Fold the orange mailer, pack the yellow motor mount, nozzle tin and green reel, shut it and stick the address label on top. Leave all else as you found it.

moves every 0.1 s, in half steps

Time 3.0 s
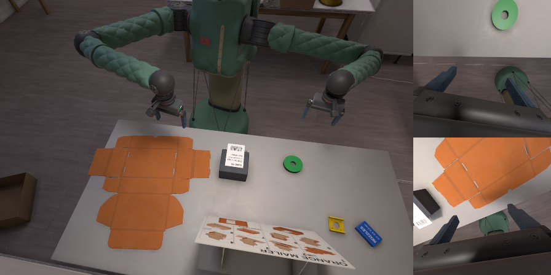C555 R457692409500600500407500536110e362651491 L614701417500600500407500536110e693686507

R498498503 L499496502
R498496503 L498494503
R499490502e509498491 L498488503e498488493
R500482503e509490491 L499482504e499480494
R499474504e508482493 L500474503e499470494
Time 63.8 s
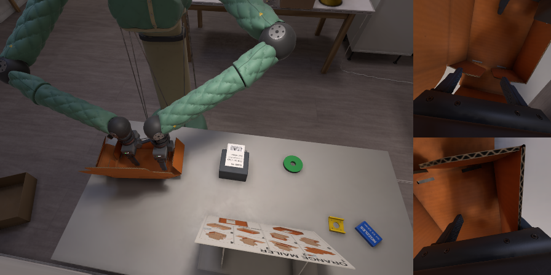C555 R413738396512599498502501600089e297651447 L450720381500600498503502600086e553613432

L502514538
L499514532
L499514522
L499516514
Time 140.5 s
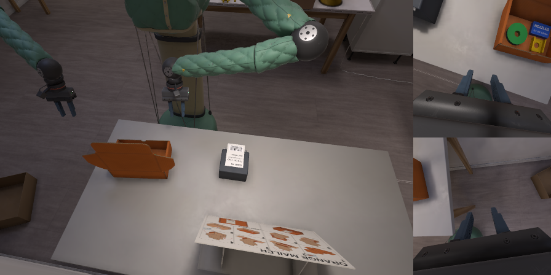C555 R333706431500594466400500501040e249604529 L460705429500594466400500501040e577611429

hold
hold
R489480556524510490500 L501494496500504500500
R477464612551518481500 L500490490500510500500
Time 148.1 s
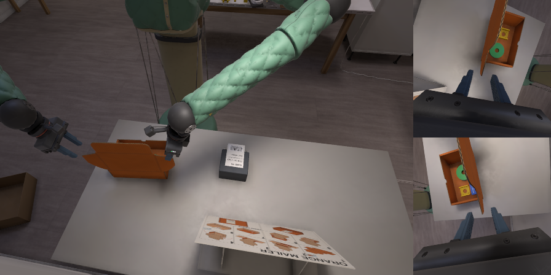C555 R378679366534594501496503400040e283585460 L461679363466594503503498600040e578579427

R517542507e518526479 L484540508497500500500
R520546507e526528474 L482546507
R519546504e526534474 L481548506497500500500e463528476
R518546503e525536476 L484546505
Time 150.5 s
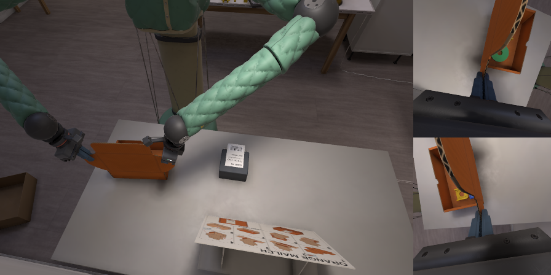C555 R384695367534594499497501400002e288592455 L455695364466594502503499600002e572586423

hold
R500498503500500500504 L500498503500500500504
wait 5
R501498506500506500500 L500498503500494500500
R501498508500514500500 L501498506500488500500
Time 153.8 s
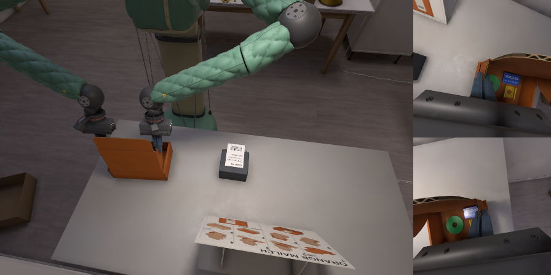C555 R393696378497589454400500508003e291590452 L447696376500589454400500500002e560589416

R508514530467520498500 L495514531468478504500
R505518531464512498500 L498516530465488504500e480546493
R502520531463506500500e496558509 L500520530463494503500e479548495
R500522530463502500500e497560510 L500522530462498502500e481550496
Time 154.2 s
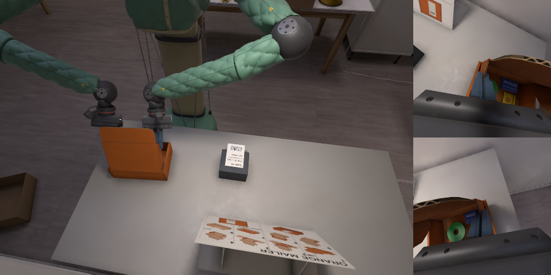C555 R394699384493574433401504515003e290602455 L447700382502574433400495492002e557598415

R501524526463500500500e499562512 L503522527462500502500e478552496
R502528528463500500500e501568513 L503526527462500502500e472560497
R502524524467500501500e505562511 L502522521467498501500e475554497
R502522521472500502523e507554508 L501518518470498500500e475546497
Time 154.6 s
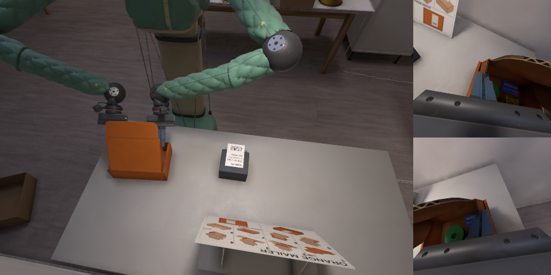C555 R394704389492554416401507514003e289614458 L447705387501554416400492494002e553609415

R501514513483498500500 L502510511483500500500
hold
hold
hold
hold
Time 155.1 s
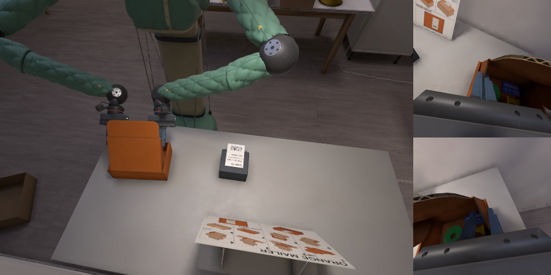C555 R394706390493550414401508512026e289618459 L447706387500551414400492495002e551612415

hold
hold
R504496501
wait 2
L502498501497498500500
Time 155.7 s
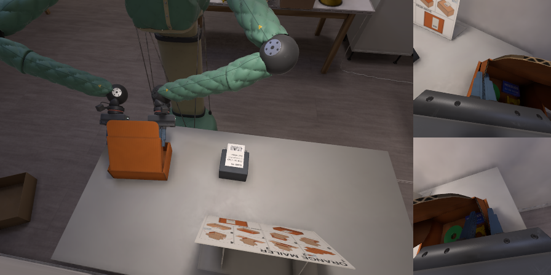C555 R394706389493550414401508512026e289618459 L447706387500551414400492495002e551612415

hold
R501496506499500502500
R503484520500500503500
R506470536502496504515e494484501
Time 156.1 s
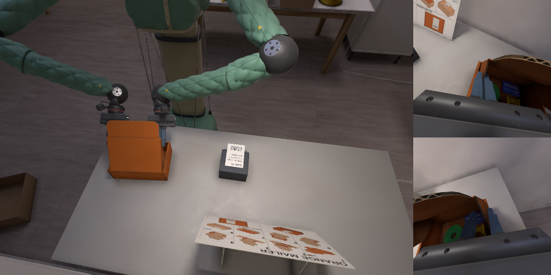C555 R394705391493550414401507512026e289618459 L447706387501550414400492494002e551612415

R507454548503490510500e490466500
R509450551503482517500e487458501
R511448543502474524500e491446496
R514450532503466530500e494440495
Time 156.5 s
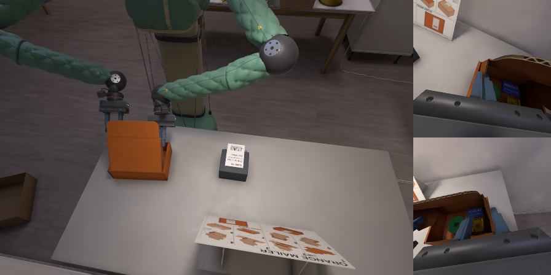C555 R396695400498552414400496500041e286609459 L447706387501550414400492494002e551612415

R514452525504460535500e484450508
R515454523503458537500e479458515
R513454522504458535500e476468522
R515454521504458535500e485456514
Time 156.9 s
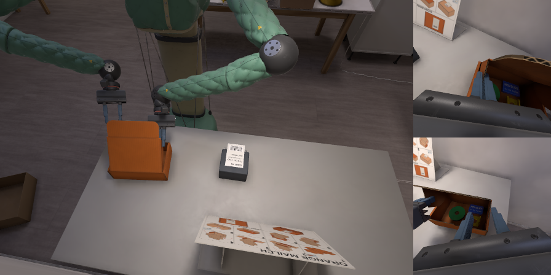C555 R398686405510555417409471471041e282599462 L447706387501550414400492494002e551612415

R517456520504458535500e491446506 L500496503
R521460515501458536500e497450500
R528468506501458536500e503460492
R534476498504458535500e512466487 Le496502499
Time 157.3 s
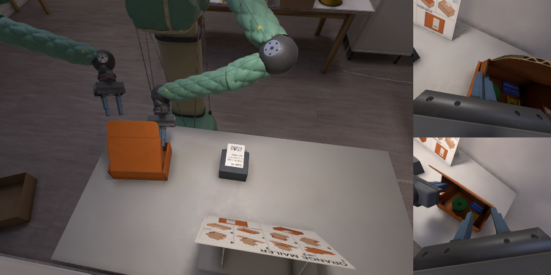C555 R402678408519560422432451445041e280589463 L447706387501550414400492494002e551612415

R541482488504458535500e531452468
R543490485503458537500e539452459
R546490481503458537500e543452457
R543492482504460535493e552448456
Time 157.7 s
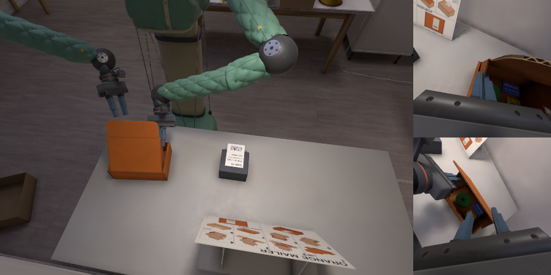C555 R411676404525568431467439428041e287580457 L447706387501550414400492494002e551612415

R537496480503464530500e548456461
R531506478502470524500e542478466
R519520477503480517493e529500474
R509526474500490510500e528506476
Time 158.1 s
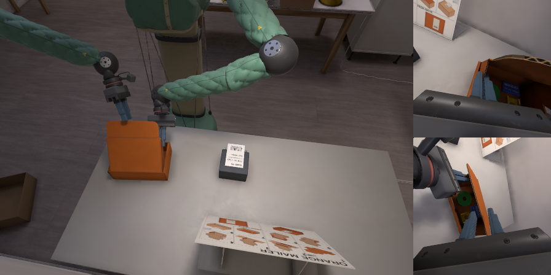C555 R417677399527574438494437423026e295574450 L447706387501550414400492494002e551612415

R503528475e521516481
R500522480500500500493
R499512492500500500500
R500502500500500500493
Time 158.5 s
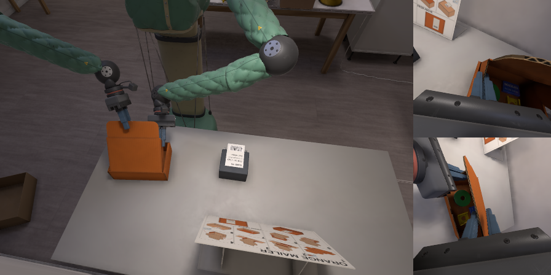C555 R417683395526574438496437422019e297576448 L447706387501550414400492494002e551612415

hold
R500498503500500500495
hold
R502496501500500500497
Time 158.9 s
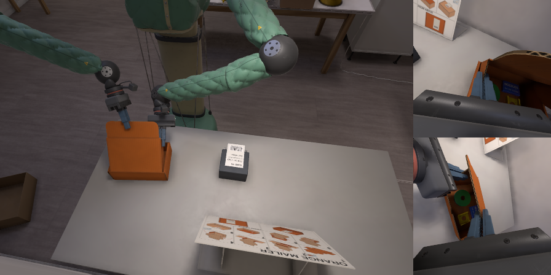C555 R417683395526574439497437422005e297576448 L447706387501550414400493494002e551612415

hold
hold
hold
L500496503500500500500
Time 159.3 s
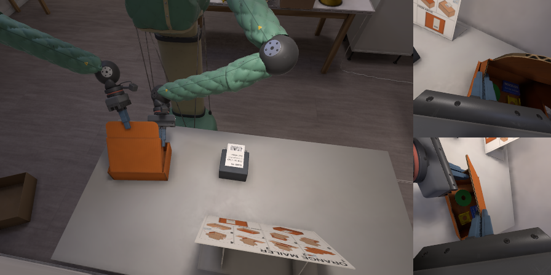C555 R417683395526575439497438422002e297575448 L447706387501551414400492494002e551612415

R502496501498502499504
R500496503 L500498503
hold
L500498503497500500523
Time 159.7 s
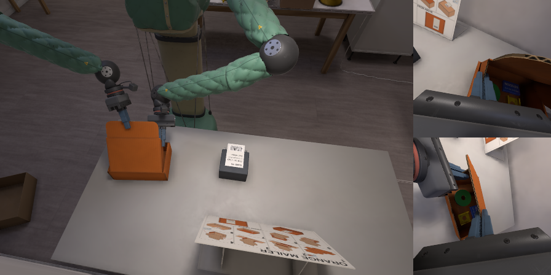C555 R417683395526575439497438422002e297576448 L447705387502551414400493494002e551612415

hold
hold
R500498503498500499500
L500496503500500500500
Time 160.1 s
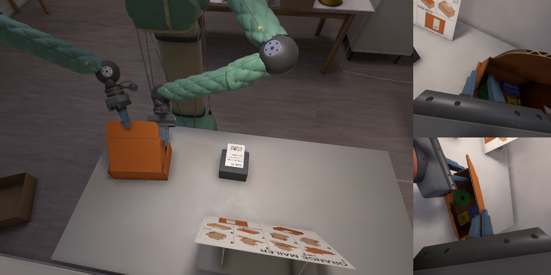C555 R417683395526574438497437422002e297576448 L447706387501550414400493494025e551612415

L502488514500502500500
L508474530501506498500
L522460541507512498500e549482518
L539452538512518497500e586474535
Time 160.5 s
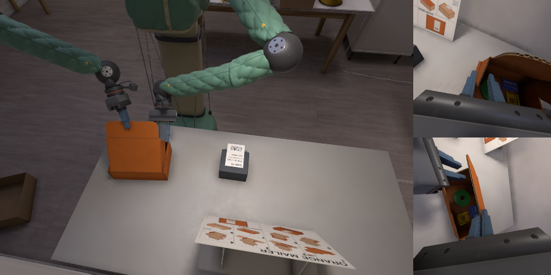C555 R417683395526574438497437423002e297576448 L449701392498552415400494498025e556610416

R503498502 L561448525518524496500
L579448511522530497535
L576454498525534496500e631422578
L563462492530538497500e626442589
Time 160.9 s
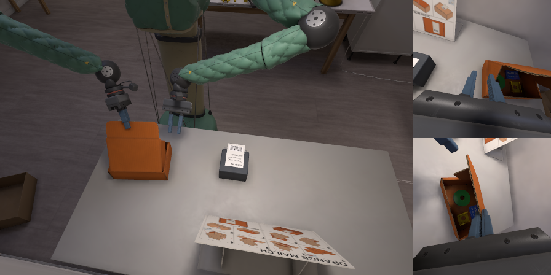C555 R417683395526574438497437423002e297576448 L463691395484565426402496518026e582596430

L536470482532542496500e589456572
Re501504498 L512476474532544496500e546448539
Re501504498 L492482470534544498500e509444509
L482486470532540496500e480430483
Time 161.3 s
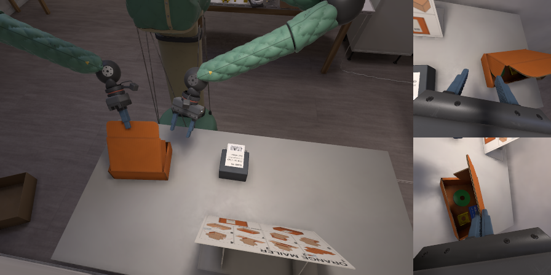C555 R418682395526574438497437423002e297576448 L467687390466580451411490545060e596586441

L481486471530540497500
L486488475527536497500e444416462
L491486479525532496500e454448469
L490488480524530495536e467494474
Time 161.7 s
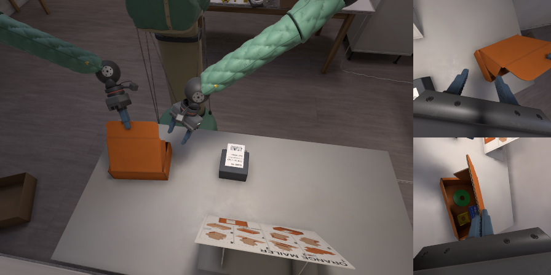C555 R418682395526574438497437423002e297576448 L465685384458588477425481564060e589571436

L484492478525534496500e473540473
L479496477530536497500e468560466
L467502478532540496500e442558450
L447510474535546496500e409558431
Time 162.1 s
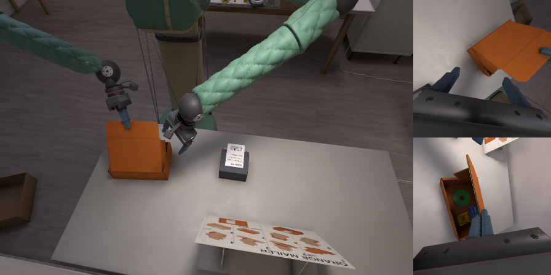C555 R418682395526574438497437423002e297576448 L461684378459591506443469576096e583578430

Re502506497 L431524472537548497500e380570420
L422528471537548497500e361576419
L422532471535548496500e343576423
L422532471535548496500e326580430
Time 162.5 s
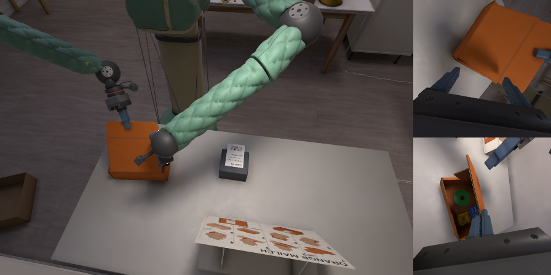C555 R418683395526574438497437423002e297576448 L446691371470585544470448580096e557591415

L424528469535546496500e309574440
L428534473531542495500e310586458
L429536475527538497500e311594474
L434544482522534497500
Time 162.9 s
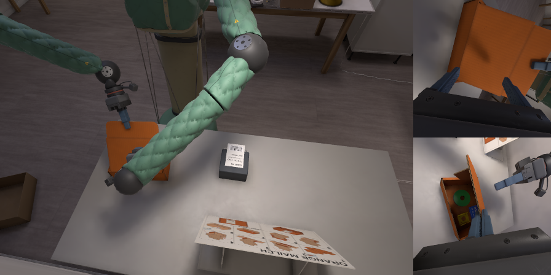C555 R417683395526574438497437423002e297576448 L430698364489571569493430571096e522606406

L437546488520528497497
L449548502515522496500
L468544516510514497500
L488540531507508498500
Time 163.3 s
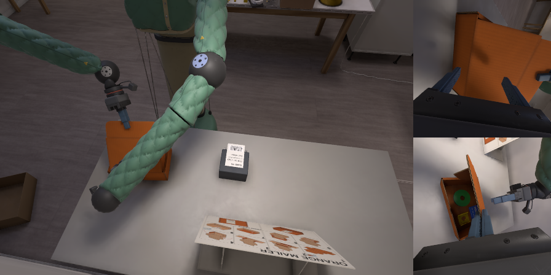C555 R417683395526574438497437423002e297576448 L419708364502562579503421562093e496620407

L501530536507502498500e458540514
L505522534508500499500e466534512
L503512522507500500500
L504506515504500501497
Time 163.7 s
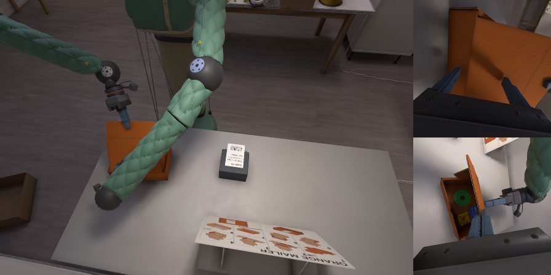C555 R417683395526574438497437423002e297576448 L418714370504557582503418557093e495624408

L502498507500500500497
L502498504498500499497
hold
L503498502500500500500
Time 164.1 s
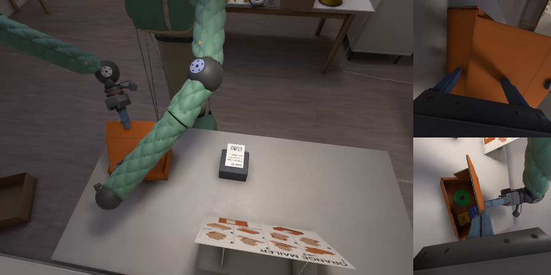C555 R417682395526574438497437423002e297576448 L418714370504557582502418557090e495624408

hold
hold
hold
R502500504496500499500
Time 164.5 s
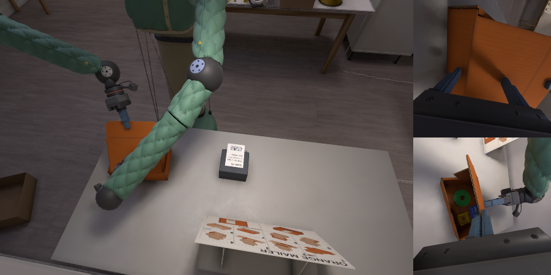C555 R417683395526574438497437423002e297576448 L418714370504557582503418556090e495624408

R501502506487500501500
R501504508477500501500
R502506511470500500500
R502510511464500501500e493572502 Le469518509
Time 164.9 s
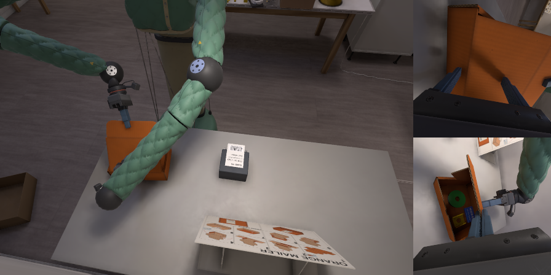C555 R417684396526563427498425434002e295585449 L418714370504557582503418557090e495624408

R503510510462500502500e502576501
R506510509460500501500e500578503
R506510509460500501500
R504510508459500502500e498590513
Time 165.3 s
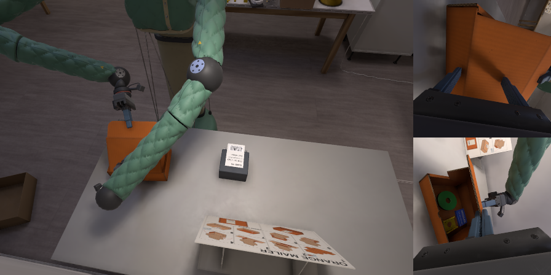C555 R417687398525541413498410457003e295600450 L418714370504557582503418557090e495625408

R502510507459500502500e491604526
R502512507459500502500
R501512506459500502500
R502512504459500502500
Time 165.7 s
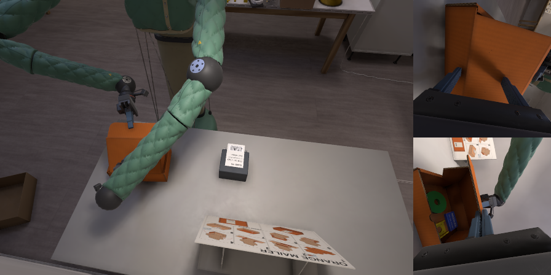C555 R417689399525516404500401484003e294618454 L418714370504557582503418557090e495624408

R503512502459500502500e512572514
R504512501459500502500e509578521
R502512501459500502500
R502512501460500503500
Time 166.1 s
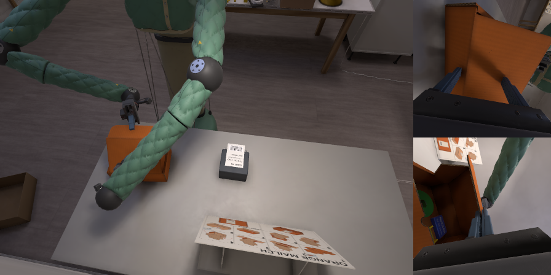C555 R417693399525488404500401512003e296632457 L418714370504557582502418557090e495624408

R503512500460500503500
R502512497462500502500
R502510497466500502512e533530489
R503504500479500502500
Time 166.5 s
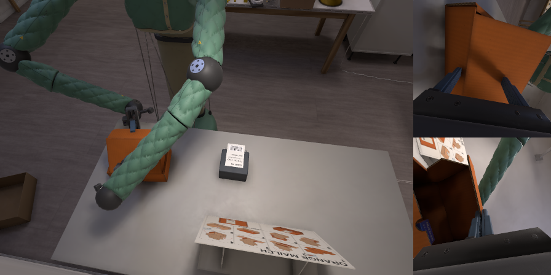C555 R417695398525465410501407536003e301640457 L418714370504557582503418557090e495624408

hold
hold
R502500504502500501507
R503508502513500499500
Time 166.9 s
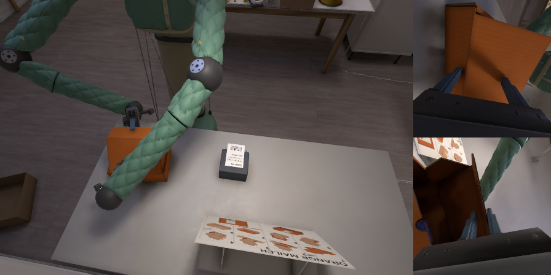C555 R417696398525465410502407537022e302641457 L418714370504557582503418557090e495624408

R503518502523500499508 L504498505502500501500
R502520501531500498500e490486500
R500522500537500500500
R501518498537500500500
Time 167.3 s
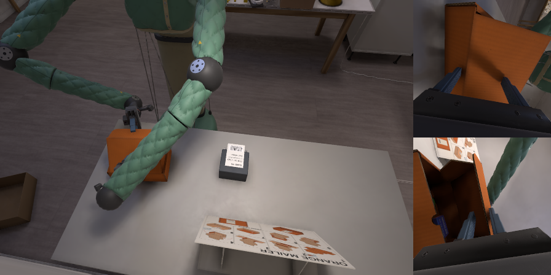C555 R417700398525487404501401514031e300638458 L418714370503556582503417556090e495625408

R503518500538500498500 L502498504498500499500
R503516500538500498500e488472496 L502498504496500499500
R501514498541500498500e490466493 L504498505494500501500
R501514498541500498500e490464493 L505498506494500501500
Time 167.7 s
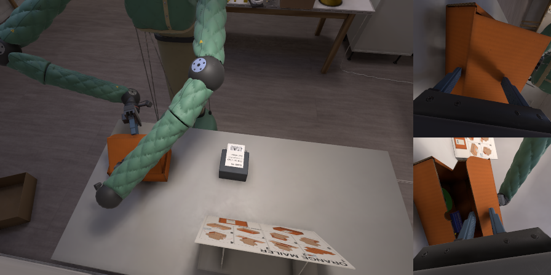C555 R417703398525513404499401487031e296633458 L418714370503559581503419559090e496624408

R501516498540500499500e490464493 L504498505494500501500
R503514500540500499500e493462490 L502498507494500501500
R503514500541500498500e497460488 L501498506494500501500
R503516502541500498500e498460486 L501498506494500501500
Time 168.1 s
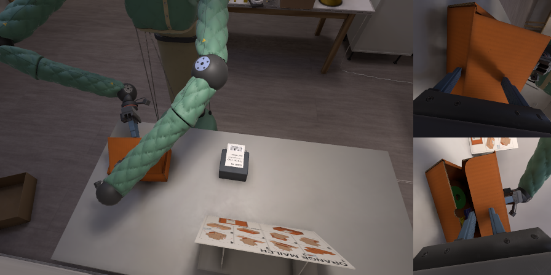C555 R417707398525539411498409460031e294626457 L418715371503563578503422563091e499622407

R502516504537500500500e501462486 L502498507494500501500
R502512504523500499500e504474488 L504498505496500499500
R503502500510500500500e503486492
hold
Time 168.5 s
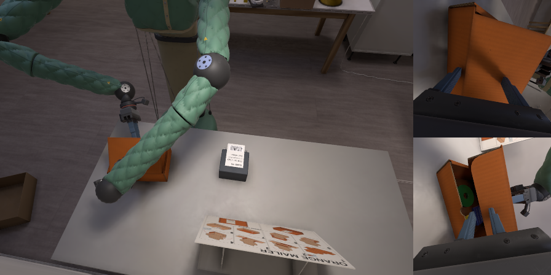C555 R417709399525550417498415447030e294621455 L418715371503565576503424565091e500620407

hold
R502508504516500499503 L502500507492500501500
R503518512531500498503 L503504510482500501497
R504520515538500498503e511456478 L505506511474500501497
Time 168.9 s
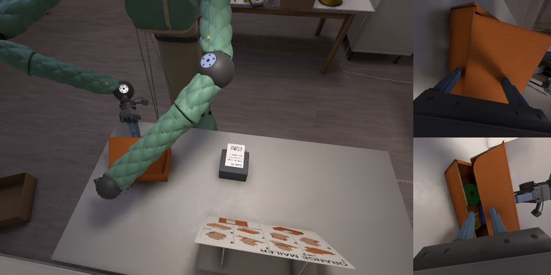C555 R417712401526561425497423436033e294618455 L418715371503571570503429571089e504619406

R504518515538500498500 L503508512472502502500
R502516514536500499500 L505508511472502502500e515478496
R503516512530500500500 L502510511472500502500e511480495
R501516508522500501500 L503512510472500502500e510482497
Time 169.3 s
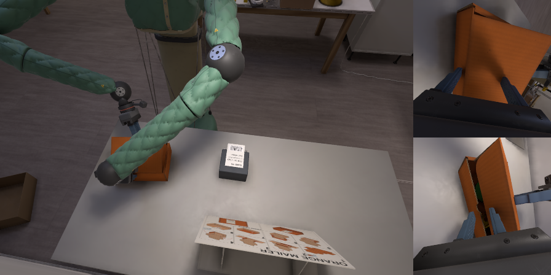C555 R418716404527577442496441420032e295610451 L418716372502583556504444583087e510611405

R502514507513500499500 L503512510473500503500
R501514506 L503512510474500501500
R502512507 L503512510477500501497
R502502511499500502500 L503512510480502500500
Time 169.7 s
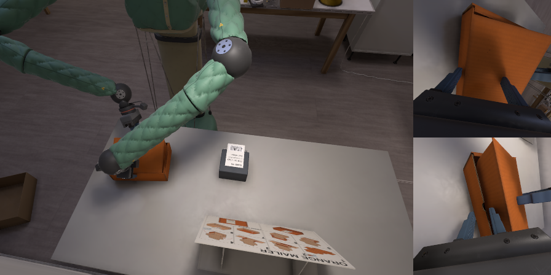C555 R418720406527579446496444417032e296610450 L418718373501591542504458591087e515606405

R503490520 L502510507480502500500
R504482532 L502512507477500501500
R504480542 L502510504474500501500e498484499
R505476554e491498506 L502508504474500501500
